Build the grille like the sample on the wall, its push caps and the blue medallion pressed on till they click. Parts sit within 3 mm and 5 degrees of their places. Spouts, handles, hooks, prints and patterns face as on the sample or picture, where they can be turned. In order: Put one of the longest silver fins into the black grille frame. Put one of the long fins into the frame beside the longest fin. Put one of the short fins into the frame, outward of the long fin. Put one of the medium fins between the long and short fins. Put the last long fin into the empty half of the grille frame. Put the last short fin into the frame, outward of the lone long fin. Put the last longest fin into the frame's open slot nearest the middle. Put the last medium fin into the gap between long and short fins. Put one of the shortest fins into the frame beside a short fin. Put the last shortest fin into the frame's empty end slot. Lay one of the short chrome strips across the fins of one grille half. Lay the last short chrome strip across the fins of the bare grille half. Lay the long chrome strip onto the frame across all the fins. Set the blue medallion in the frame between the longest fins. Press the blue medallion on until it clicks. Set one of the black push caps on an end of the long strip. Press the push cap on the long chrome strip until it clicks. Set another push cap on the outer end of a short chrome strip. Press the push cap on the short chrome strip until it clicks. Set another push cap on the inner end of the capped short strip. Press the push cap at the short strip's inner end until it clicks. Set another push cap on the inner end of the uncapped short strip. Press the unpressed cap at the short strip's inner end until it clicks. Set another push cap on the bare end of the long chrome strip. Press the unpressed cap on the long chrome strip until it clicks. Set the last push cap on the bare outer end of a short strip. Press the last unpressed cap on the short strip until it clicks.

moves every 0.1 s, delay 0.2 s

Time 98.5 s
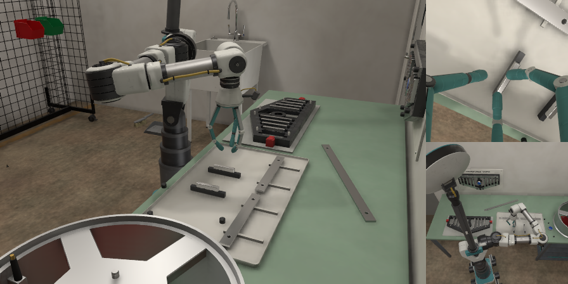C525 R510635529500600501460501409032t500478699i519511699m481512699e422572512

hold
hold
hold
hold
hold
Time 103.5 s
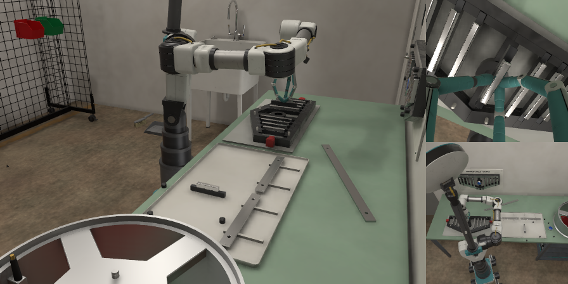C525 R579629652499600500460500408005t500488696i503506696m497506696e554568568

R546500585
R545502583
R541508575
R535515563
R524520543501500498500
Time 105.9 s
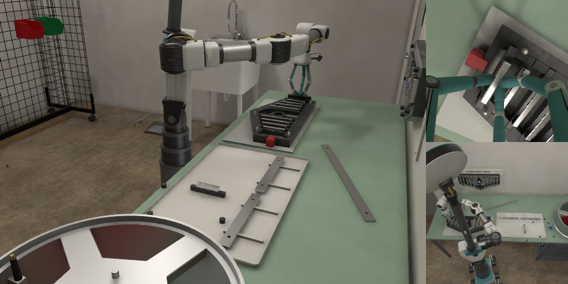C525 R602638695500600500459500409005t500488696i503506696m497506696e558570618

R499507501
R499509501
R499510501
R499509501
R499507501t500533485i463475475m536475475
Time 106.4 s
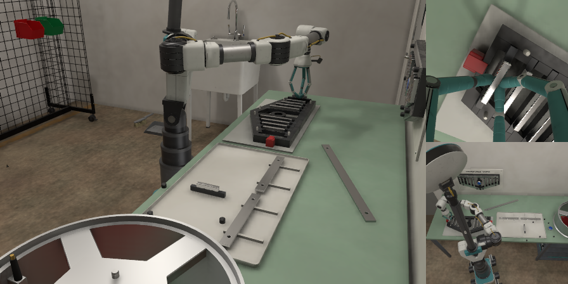C525 R603641695500600499459499409005t500488696i503506696m497506696e558572619

Rt500511496i486491494m513491494
Rt500499500i500500501m500500501
R499500500t500499500i501501500m499501500
Rt500499500i501501500m499500500
Rt500499500i501500499m499500499
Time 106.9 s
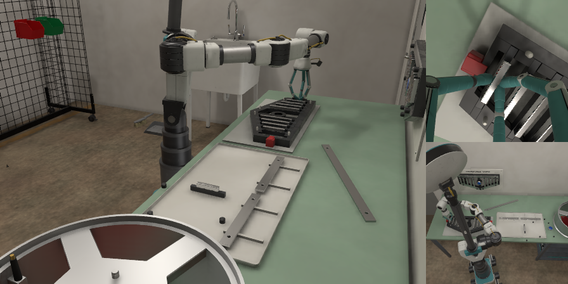C525 R603644695500600499459499409008t500486697i505508697m495508697e558573619

Rt500497499i502501499m498501499
hold
hold
Rt500498502i507502502m493502502
R499497501t500498503i509502503m491502503
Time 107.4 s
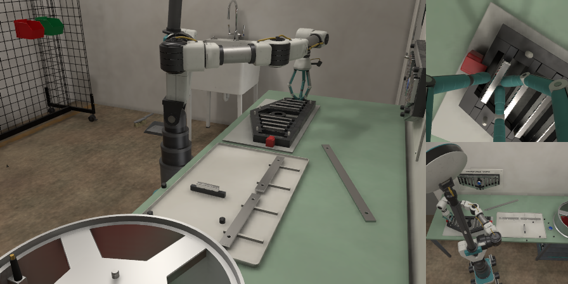C525 R603644695500600499459499409014t500482696i507509696m493509696e558573619

R499489501t500498503i509501503m491501503
R497478498t500497501i506501501m494501501
R490465485t500497501
R480458467i502501500m498501500
R470463446
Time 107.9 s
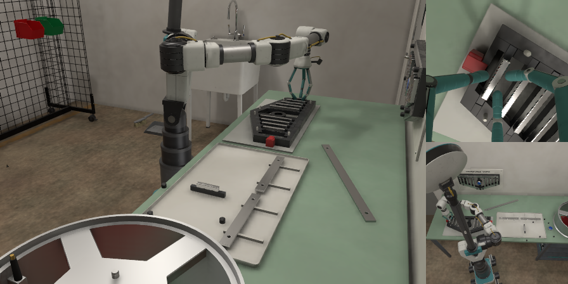C525 R602639695500600499459499409030t500479699i518511699m482511699e558570617

R461474430m499500501
R455486421
R453493416
R452497415
R451499415
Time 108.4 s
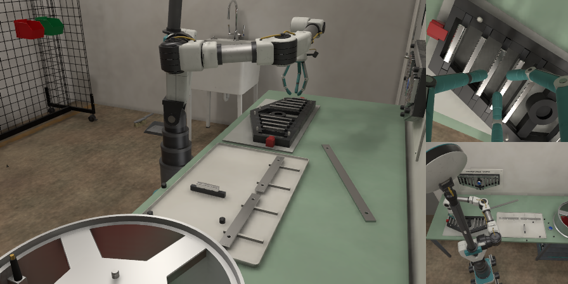C525 R589629670501600499459500409032t500478700i519511699m481511700e559566587

R451500416
R451500416
R451500416
R451500416
R452499416
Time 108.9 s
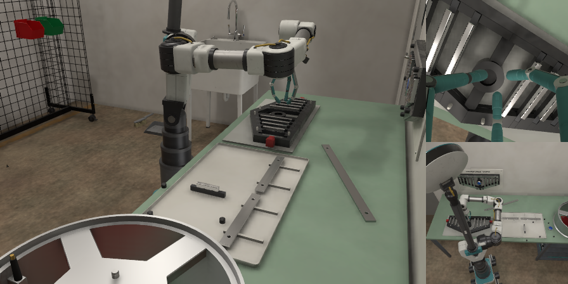C525 R571629637501600499459500409032t500478700i519511699m481511700e547569552

R452499417
R452499417500500501500
R451499417e413505432
R451499417e403503437
R451499417e395502445
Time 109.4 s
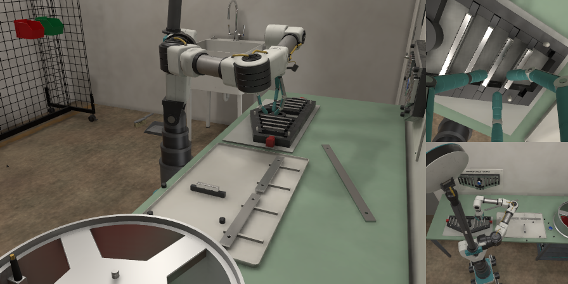C525 R554629604501600500459500409032t500478700i519511699m481511700e521571523

R452499417e387502454
R453499417e381501464
R452499417
R452499418
R452498418
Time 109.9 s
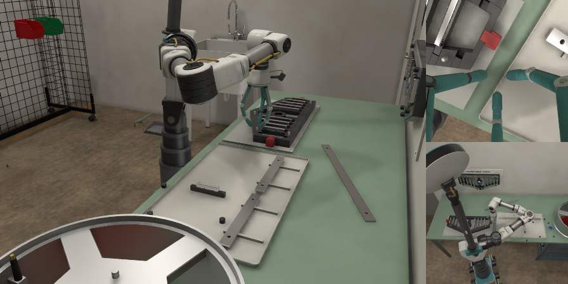C525 R536630571500600500459500409032t500478700i519511699m481511700e479571504

R452498417
R452498417
R451499416e405501525
R451499417499499500500e416501529
R452499417e430504529
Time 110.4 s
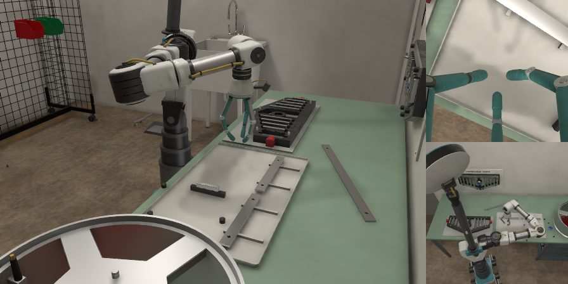C525 R519629538500600500459500409032t500478700i519511699m481511700e437571507

R452502417e442504528
R453505419
R458515429
R465523442
R477527462e485503510
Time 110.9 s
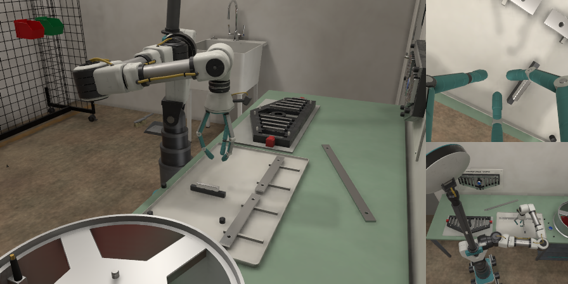C525 R501631507500600501460501408032t500478700i519511699m481511700e413572517

R487525478
R494518491
hold
hold
hold
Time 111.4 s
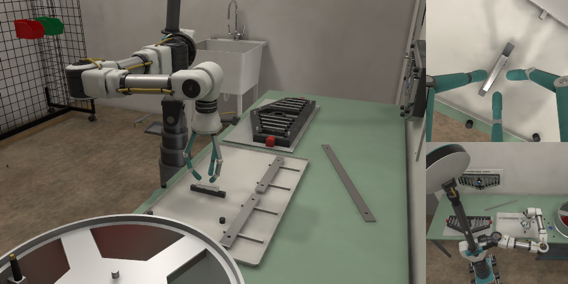C525 R495640496500600500460500408032t500478700i519511699m481511700e409573520

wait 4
R500498502
hold
hold
R500504502
R500510502
R500516502
R500518501
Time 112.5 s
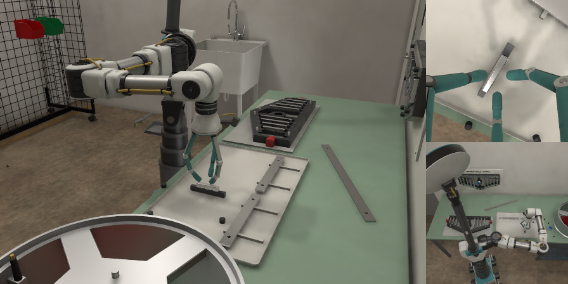C525 R496641496500600500460500408032t500478700i519511699m481511700e409573520

R500516501
R499512501t500503500i499499501m503498500
R499507501t500505500i494496501m505497500
Rt500505500i492495500
Rt500505500i495497500m505497500
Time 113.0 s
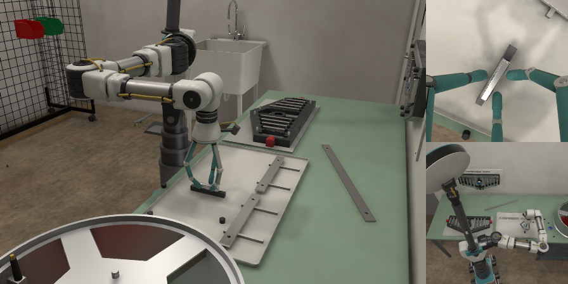C525 R496647497500600500460500408029t500479700i518511700m482511700e409573520

Rt500505500i497498500m504497500
Rt500509497i489493496m511493496
Rt500524489i469482484m530482484
Rt500536482i457474473m542475474
R500497501t500531486i472478483m528480484
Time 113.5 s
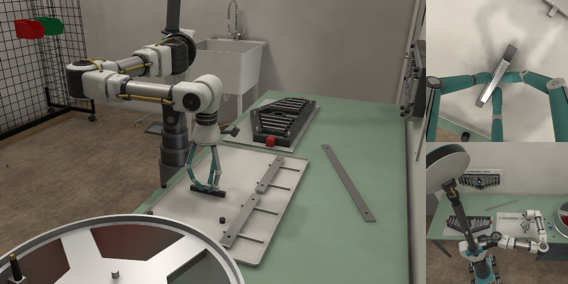C525 R495648497500600500460500408011t500486699i508506699m491507699e409573520

R500489501i474477484m526479485e502503499
R501478503t500528488i474476483m527477484e501502499
R504461509i474475483m526477484e505500497
R511449518e511497493
R523451536i475475483m525476484e521496487
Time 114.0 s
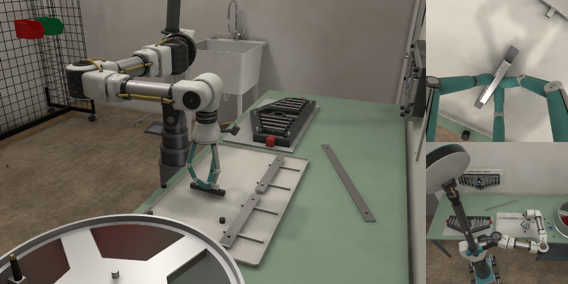C525 R496645497500600500460500408005t500487698i503506697m496506697e409573520

R535462554e531498481
R544477568501500500500t500529488i476474484
R548487575
R549494577t500531487i475473483m525476484
R549497578
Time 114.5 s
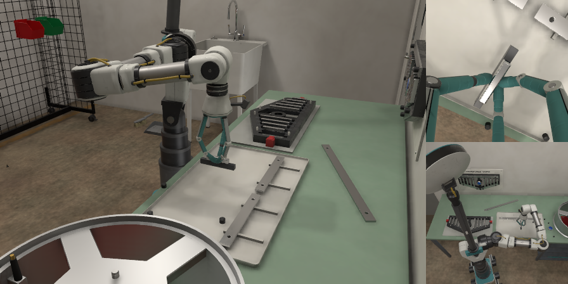C525 R507630513500600500460500408005t500487698i503505697m496505697e420572513

R550499579t500530487i477474483m523476484
R549499579i478474484m523476485
R549499579i479474485m522476486
R549499579t500531487i478473484m523476485
R549499579
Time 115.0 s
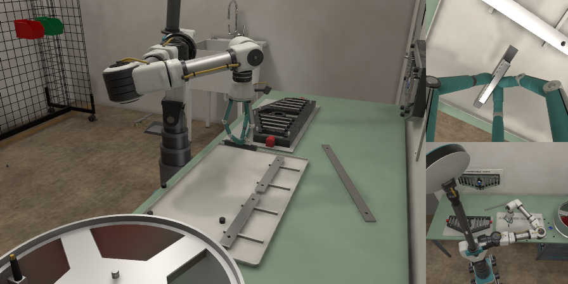C525 R526629542500600500460500408005t500486698i503505697m495505697e451571504

R550499579e603502508
R549500578t500532486i479473484m522475485e600500516
R548502576e596500524
R542508568i480472484m521475485e581503526
R535515557e563506524
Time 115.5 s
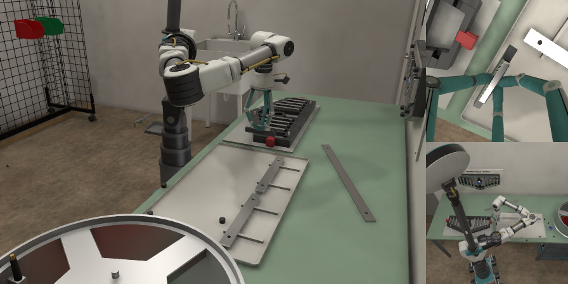C525 R545630572500600500460500408005t500486698i503504697m496504697e492572508

R522520539e539507518
R511521522t500534485i479472484m521475485
R504515509501500499500
hold
Ri480471484m520474485
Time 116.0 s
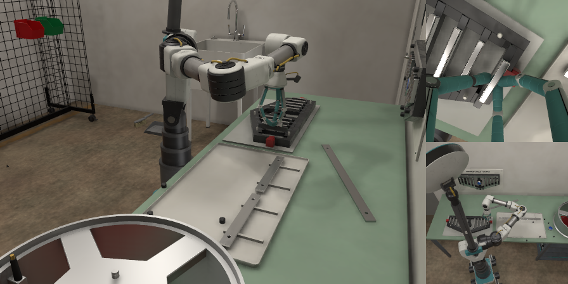C525 R556636590500600500460500408004t500485698i504504697m496504697e510574515

hold
Ri481471484m519474486
hold
Rt500535484i481470484m519474485
Rt500536484m519473485
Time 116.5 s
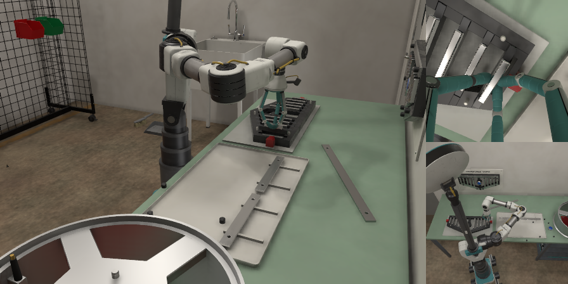C525 R556637590501600501460501408004t500485698i503504697m495503697e509574515

Ri482470484
R498499501t500537483i481469483m520473484
hold
hold
Rt500538483m520471484
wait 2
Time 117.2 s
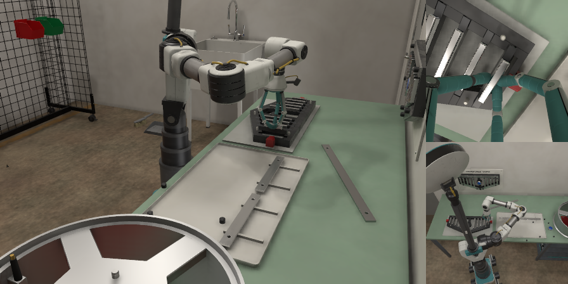C525 R556637590501600501460501408004t500485698i503503697m495503697e509574515

R499502500499499500500
R499505499499498500500
R499506499i482470484m519472485
R499506500
R499506501
R499507501
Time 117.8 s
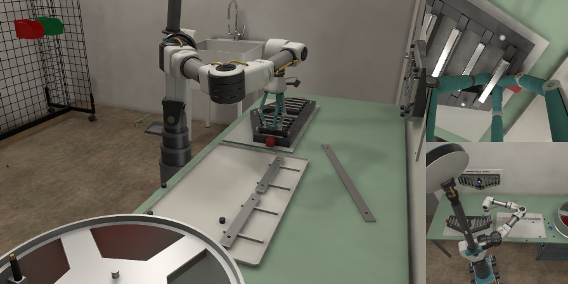C525 R556639589500600500461500408004t500485698i504503697m495503697e509575515

R499508501
R499509501
R499509501
R499507501t500529488i483483489m517485490
R500504501t500510497i495492497m505492497
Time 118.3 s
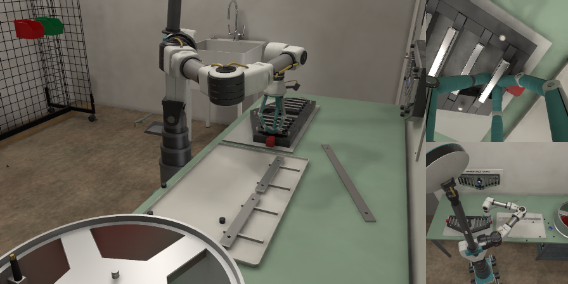C525 R556643589500600500461500408004t500485698i504503697m495503697e509576515

Rt500499500i501500500m499500500
Rt500498500i501500500m499500500
Rt500498500i502500500m499500500
Rt500499500i502500500m498501500
Rt500497500i503501500m497501500
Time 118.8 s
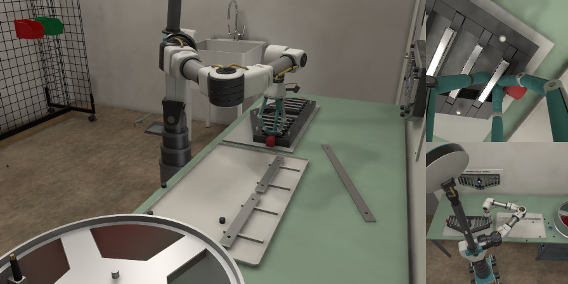C525 R556644589500600500461500408010t500482698i505505698m494505697e509577515

Ri503501500m496501500
Rt500499500m498501500
Ri504502500m496502500
R499497501i507504501m494503501
R499490501500501500500t500501501i507504502m494504502
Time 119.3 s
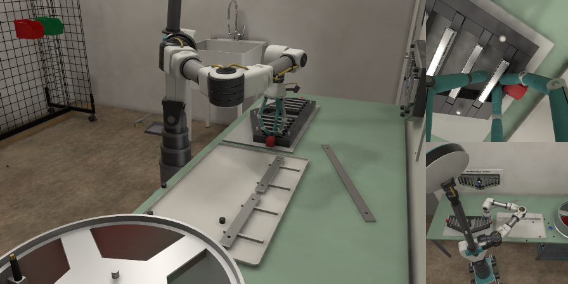C525 R556644589501600500461500408016t500479698i509506698m490506697e509577515

R498480500500503500500t500498501i508504502m493504502
R497468492500512500500t500492501i510505501m490506501
R495461481500521500500t500487500i513506500m488507500
R492464465500529500500i510505500
R490472453500534500500m495503500
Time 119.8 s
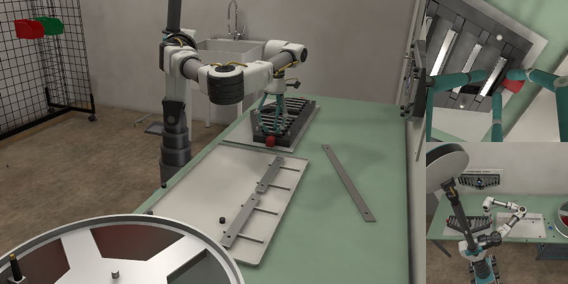C525 R556637587501600500453500412042t500472700i523514700m476514699e507574514

R488483445500536500500
R487489442500537500500
R487494440499536501500
R487497440499536501500
R487498440499536501500
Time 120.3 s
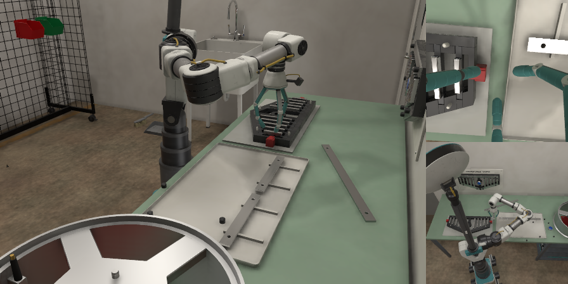C525 R552630567501600501418501442053t500466699i529516700m472517699e488572506

R487499440499537500500
R487500440499537500500
R487502440500537500500
R487508441500536500500
R487515443500536500500
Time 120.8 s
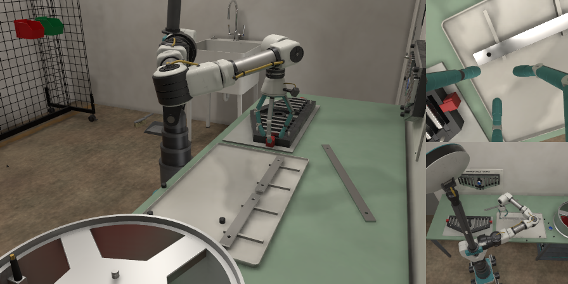C525 R548630543500600500401500487053t500466699i529516700m472517699e470572503

R489526452499535500500
R491533462499533500500
R494534476499526500500
R497528488499519500500
R498518496
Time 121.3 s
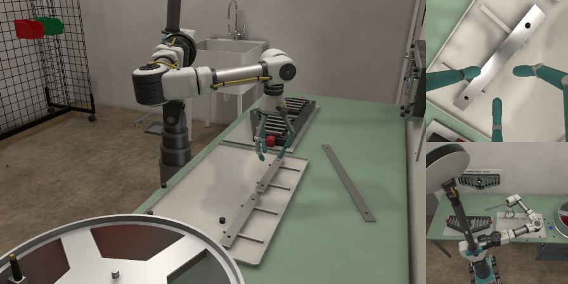C525 R544639525500600500405500532053t500466699i529516700m472517699e458572503

hold
hold
hold
hold
R499504501
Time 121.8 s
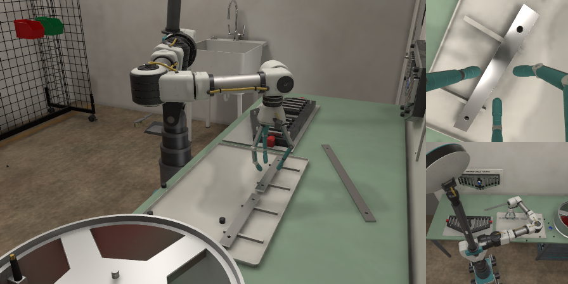C525 R544644524500600500409500541053t500466699i529516700m472517699e457572503

R499509501
R499514501
R499516501
R499514501
R499511502t500502500i497499500m502499500
R499506501t500508500i493496500m507496500
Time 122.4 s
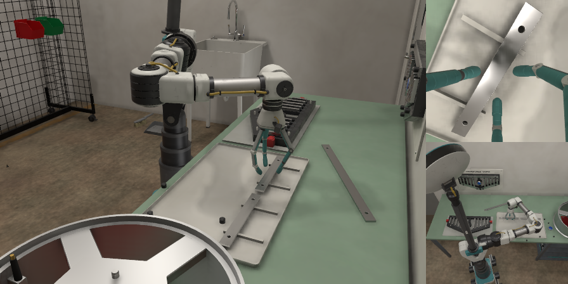C525 R544649524500600500409500540053t500466699i529516700m472517699e457572503

Rt500512500i490494500m510494500
Rt500511500i490494500m510494500
Rt500500499i499499500m501499500
Rt500504498i496496498m504496498
Rt500509497i491493496m508493496
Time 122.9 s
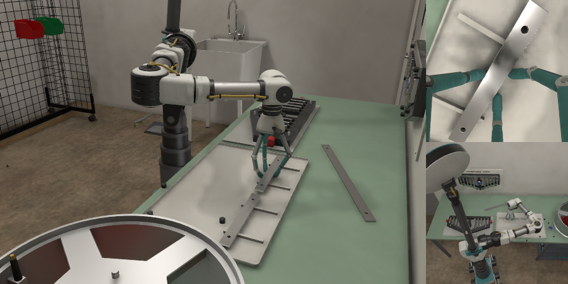C525 R544651524500600500409500540035t500475700i520513700m480513700e457572503

Rt500512497i488492495m511492496
R500497502i491492497
R499489502t500514497i493491498m508491498
R500477503i496491498m505491498
R499458508500498499500t500512497i496490498m504491498
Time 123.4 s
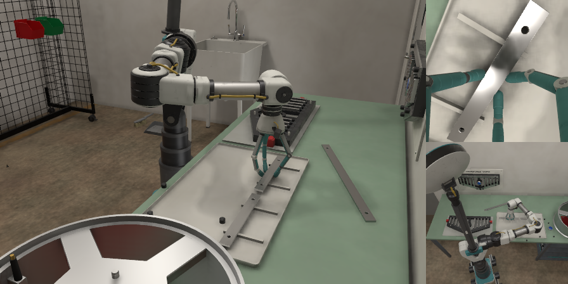C525 R544651524500600500409500540029t500475699i515511698m485511698e457572503

R499443518500496499500
R499442540500494499500i496489498m504490498
R498452563500492500500
R498469581500491500500t500513497i497490498m503490498
R498483590499490500500
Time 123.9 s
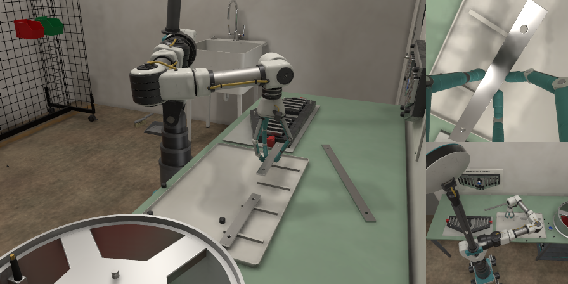C525 R544635530501600500407501537029t500474699i515510698m485511698e460571503

R497492594500490499500m502490498e553499503
R497497596500490499500e560496506
R497498596500491499500i498490498m501490498
R497498596500491499500i490494496m509494496
R496499596500491500500
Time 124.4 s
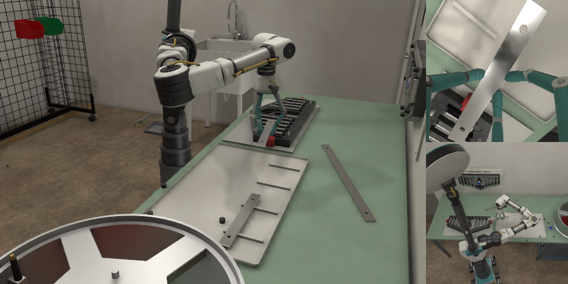C525 R543629564502600499403502524029t500474699i515510698m485510698e482571505

R496499596501490500500e589496536
R496501595501490499500i495492498m506491497
R497504593501490499500i497491498
R497511583501491499500
R497518570501493499500i494492498m506493498
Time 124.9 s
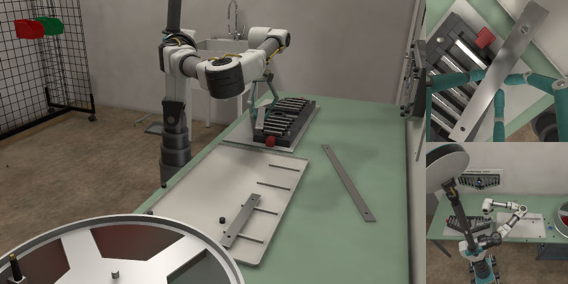C525 R542630601503600499401503512026t500475699i511511697m488511697e519570521

R497523547501495499500
R497523526
R498517511501498500500
hold
hold
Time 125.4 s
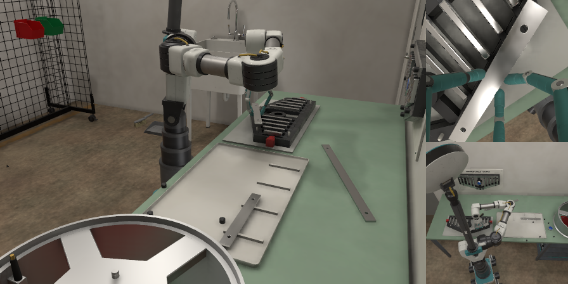C525 R542637622504600499400504504025t500475699i512511698m488511697e535573535

hold
hold
hold
R499502502
R499505502500501499500
R499506502t500512497i494492497m505492497
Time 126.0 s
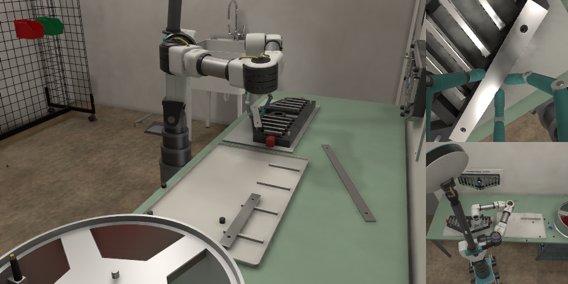C525 R542639622504600500400504503025t500475699i512511698m488511697e535574535

R499505502
R499504502
R499503502
R499503501e496499496
R499503501
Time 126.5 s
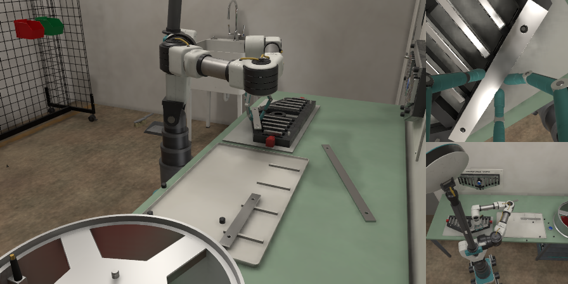C525 R542641623504600500400504504025t500475699i511511698m488511697e535575535

R499503501
R499504501
R499505501
R499505501t500509498i496494498m503494499
Rt500503499i499498499m501498499
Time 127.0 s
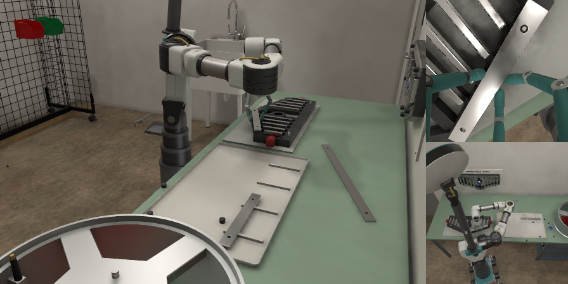C525 R542643623505600500400505504025t500475699i511511698m488511697e535575535

Rt500499500i501500500m499500500
Rt500499500i501501500m499501500
Rt500499500i502501500m498501500
Rt500498500i502501500m498501500
Rt500495500i508503501m493503501
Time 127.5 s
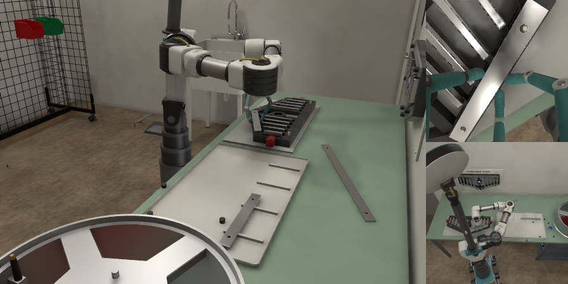C525 R542644623504600500400504504029t500473699i512512698m487512697e535576535

Ri510503501m491503501
Rt500498500i511503502m491502502
Rt500502500i510502502m494500501
R499498501i504500501m496500501
R499490501
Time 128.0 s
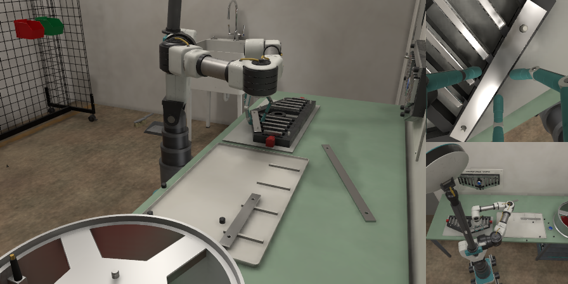C525 R542644623505600500400504504046t500469700i525515699m476515699e535576535

R499479499t500497500i502501500m496502500
R497466485500502500500
R494458467500503500500
R490462444500505501500
R487473426500506501500m499500500
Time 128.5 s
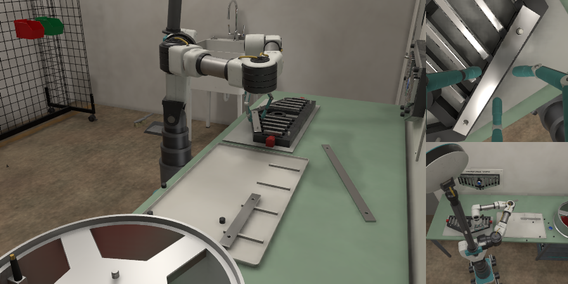C525 R541636619505600500400505505053t500467700i528516700m472517699e531572531

R486485416500506501500
R485493411499506501500
R484497410499506501500
R484498409499506501500
R484499409499506501500
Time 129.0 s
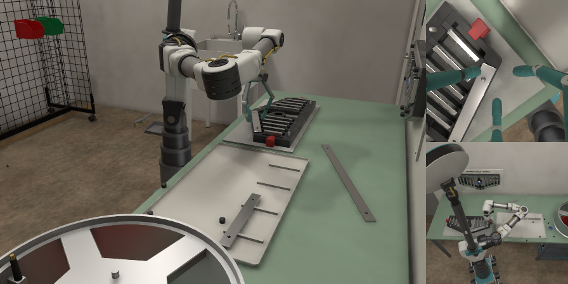C525 R537629588503600501401503513053t500467700i529516700m471517699e497571509

R484499409499506501500
R484499409499506501500
R484498408499506500500e413499503
R484498408499506500500e423501507
R484498408499506500500
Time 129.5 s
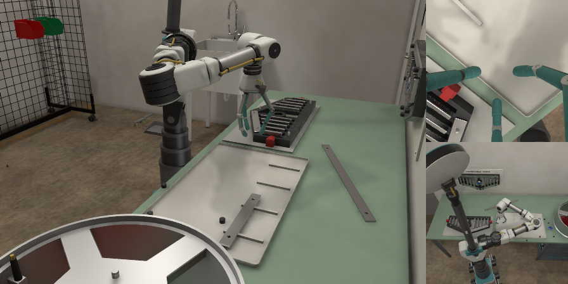C525 R532629553502600501402502521053t500467700i529516700m471517699e458571503

R484499408499506501500
R484499409499506501500
R484499409499506501500
R484499408499506501500e478500506
R484499408499506500500e487501504
